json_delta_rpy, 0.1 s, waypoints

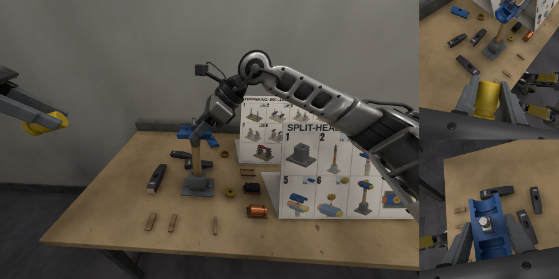R 461 -49 253, 17 61 -77, 96 -26 1, 48. L 423 219 341, 17 -62 -77, -97 -26 0, 31. Base. Head -12 35. Camera 126 -18 459, 80 -17 -58, -21 -98 0

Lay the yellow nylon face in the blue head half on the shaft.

{"right": {"position": {"x": -0.1, "y": 0.0, "z": 0.5}, "rotation": {"roll": -0.1, "pitch": 0.3, "yaw": -0.6}, "grip": 0.64}, "left": {"position": {"x": 0.1, "y": -1.0, "z": 0.6}, "grip": 0.00}, "head": {"pan": 0.1, "tilt": 0.0}}
